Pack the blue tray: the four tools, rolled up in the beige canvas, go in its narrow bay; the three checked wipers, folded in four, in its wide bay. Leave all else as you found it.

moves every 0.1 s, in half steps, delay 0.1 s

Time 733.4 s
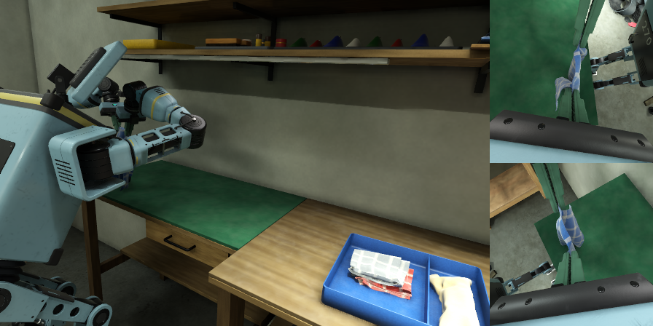C516 R373571583469588536575500566003e451553527 L357571602531588464425500434002e271553612

R538552529493502494500 L535552531509500507500
R537550530492502492500 L534550534509500505500
R536550528492500492500 L533550532509500505500
R536550528492500492500 L533550532508500508500
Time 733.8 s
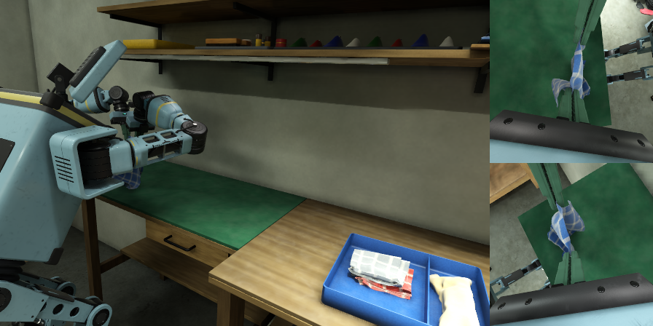C516 R381582590474592530575500566003e452559527 L365583609526592470425500434002e279556613

R538552529493500494500 L536550533508500508500
R537550530493500494500 L536552533509500505500e539508501
R537550530492500492500 L535550531509500505500
R536548528492500492500e492510508 L533548532509500507500
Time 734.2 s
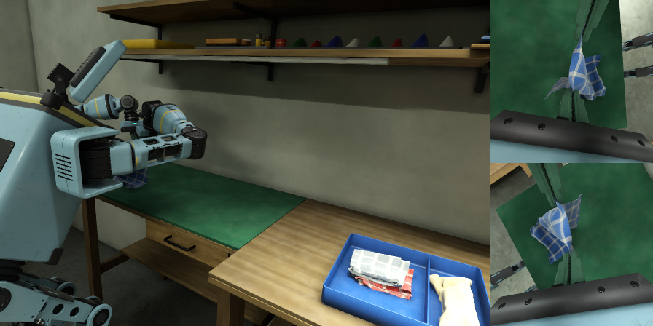C516 R389594597478594524575500566003e451564528 L372594616521594475424500434002e288559614

R537550530492502492500e493510505 L535550531509500507500
R537552530492502492500e491514508 L535550531509500505500
R536552528492500492500 L535552531509500505500
R537548530495500493500 L534550534509500507500
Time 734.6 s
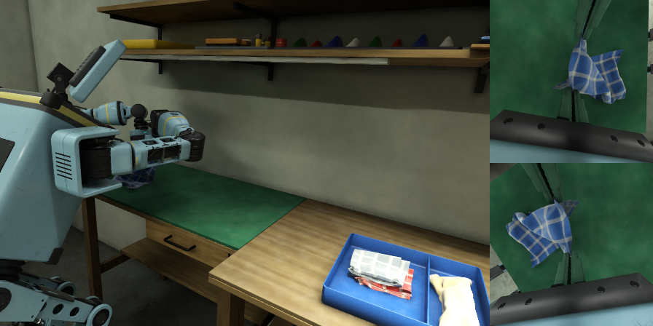C516 R398605603484597518575500566003e449567531 L380605623516597481424500434002e299562612

R536548528495500493500 L533548532507500506500
R536550528495500493500 L535550531507500506500
R536548528496500495500 L533548532506500504500
R533546527496500495500 L531544528506500504500
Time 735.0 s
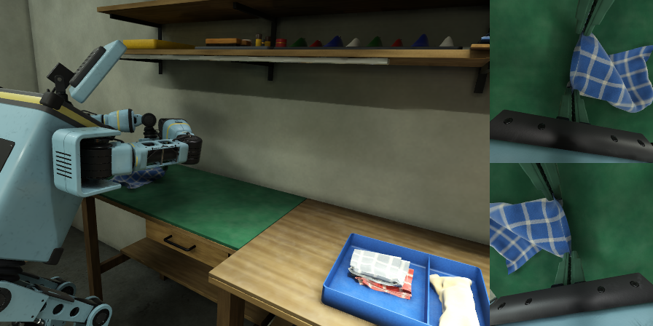C516 R405616610488598514575500566003e445571533 L388616630512598485424499435002e312566609

R529538522496502495500 L527540523506500504500
R525532518497502497500 L524534520505500502500
R519526514499500498500 L518526516
R513518510499500498500 L512518512503500501500
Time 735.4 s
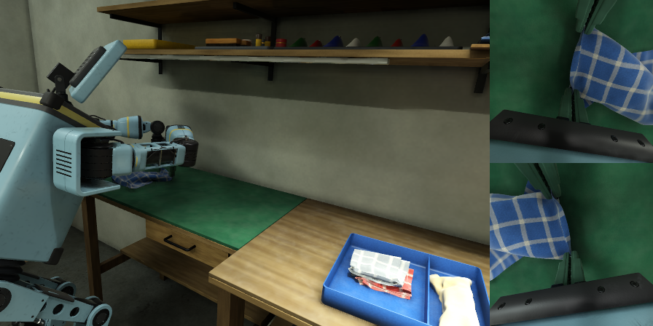C516 R412624615490599511575500566003e442574536 L393625635510599488424499434002e322569604

R507508506499500498500 L506508508
hold
hold
hold
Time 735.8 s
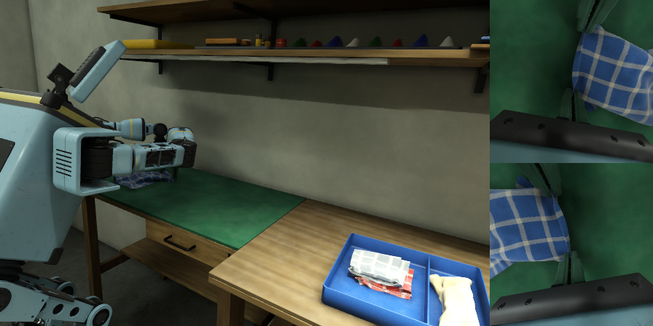C516 R413626616491599511575500566003e441574536 L395626637509599489425500434002e324570603

L500500500
hold
hold
R506500504499502498514 L504500505502500499514
R512500508499502498522 L508498508503500501522
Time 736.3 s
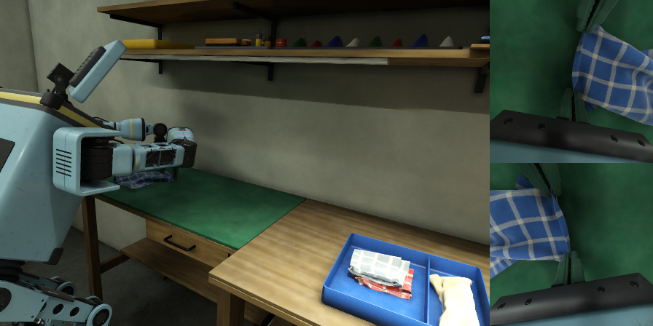C516 R413626616491599511575500566003e441574536 L395626637509599489425500434004e324570603

R511498511 L512496508
R510494509500500500505 L512492508
R505480502 L504480505
R498464496e507474497 L494466500500500500504
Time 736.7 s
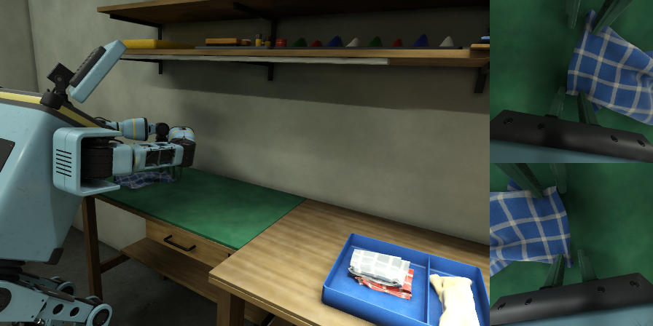C516 R415625618492599510576500565026e440573537 L397625639509599490425500434024e329568600

R496456491500496500500 L484454494500496500500
R499458487498490501500 L479452485500488500500e452470529
R501472491497480499500 L475466476501478502500e441474529
R502488495499472498503 L472486470501470502500e443484529
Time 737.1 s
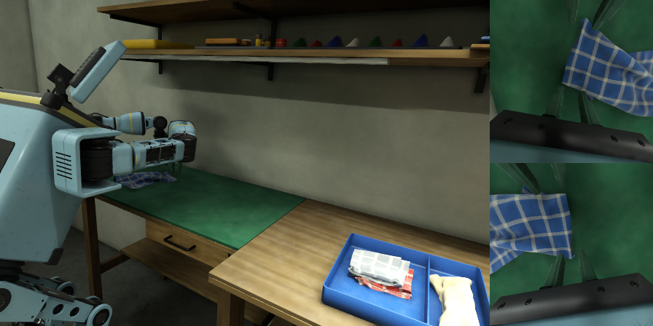C516 R415616616491599510572500570026e441567537 L393615636509599491429500430028e319563606

R500496496499470498500 L472494469499466503500e447494523
R503496497498470496500 L470496465499466503500e449492519
R503498497497468497500 L471496462501466502500e455494517
R503500497497468499500 L471496462501464502500e458494513
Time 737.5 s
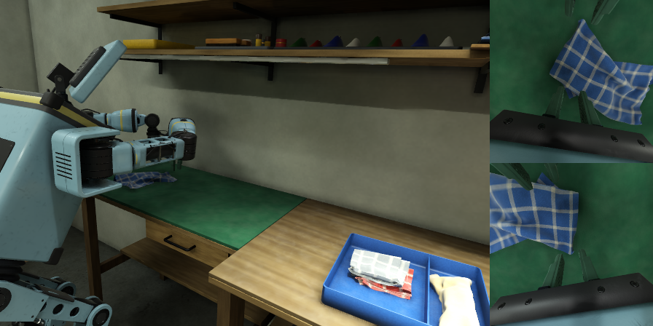C516 R416615615491599507554499584029e441567537 L387614629509599494449500414028e307561610

R503500497499468498500 L472496464499464503500
R503500497498470496500 L470496465500466504500
R503502497498470496500 L472498464500466504500
R502500499498468496500 L476498464501466502500
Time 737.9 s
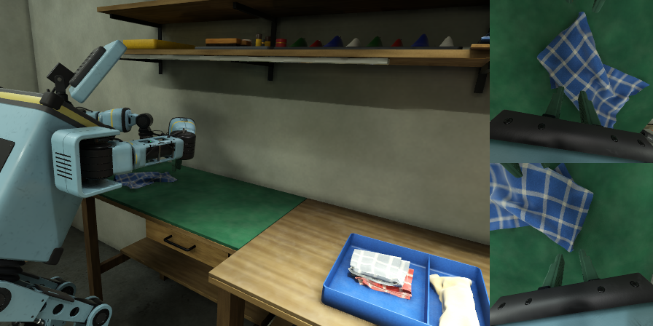C516 R416615614492600503532500595029e440567538 L380613621508600498474500403028e299560612

R502502499499468498500 L478500464501466502500
R502502499499470498500 L479500461500466504500
R504504498499470498500 L482502458500464504500e487490501
R502504499499468498500 L488504455501464502500e496486500
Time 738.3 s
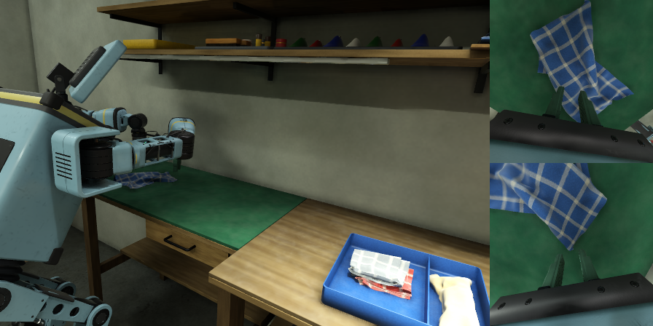C516 R417615614493600501508500600029e439567538 L376613612507600500501500400028e295558613

R501506502501468497500 L491508454501466502500
R500506504502470499500 L493508453499466503500
R500508504502470499500 L496510450499466503500
R499508503502468499500 L498512449499466503500
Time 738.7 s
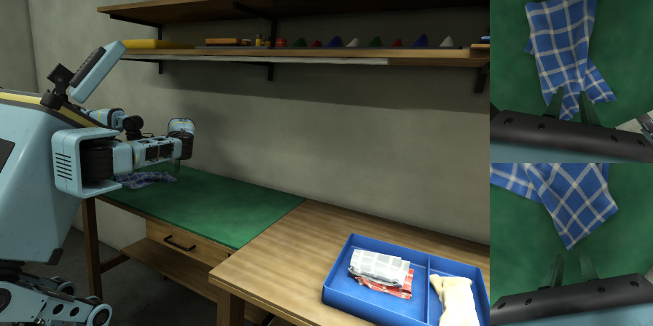C516 R417617614494600500484499599029e438568539 L374614602505600502527501404028e295557613

R499508503502468499500 L500514448501464502500
R500508504502468499500 L501512450501464502500
R500508504501468497500 L499512451500466500500
R500508504501470497500e493496505 L499512452498468501500e520496496
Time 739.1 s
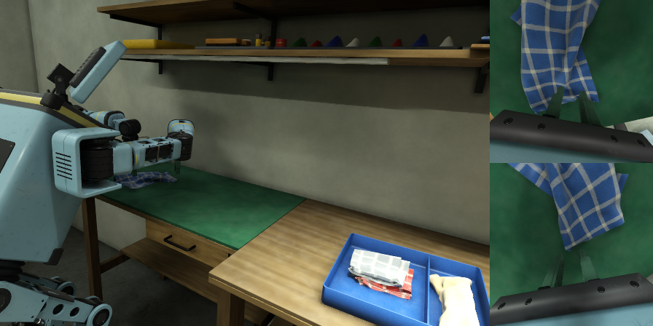C516 R417619615495600500459498591029e437569540 L374617591503600504552502415028e299558612

R500508504500474500500e493498503 L499510457499470503500
R502506504500476500500e494500502 L501508461501474502500
R499506503502480499500 L501508467501478502500
R499504503502484499500 L499508472500482500500
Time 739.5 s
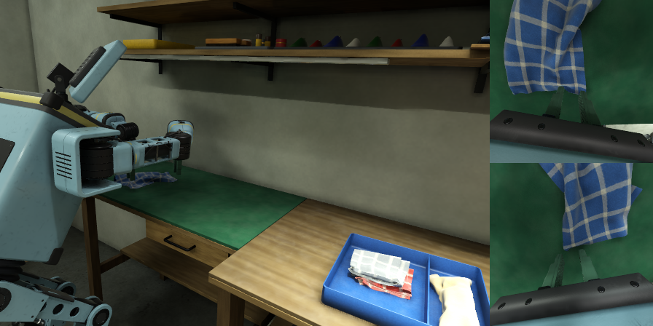C516 R417620616496600500442498581029e436568541 L374620581501600504570503428028e304557611

R499502503500486500500 L498504479500486500500
R499502503500490500500 L498504486498490501500
L501502493498494501500
L501502497500498500500
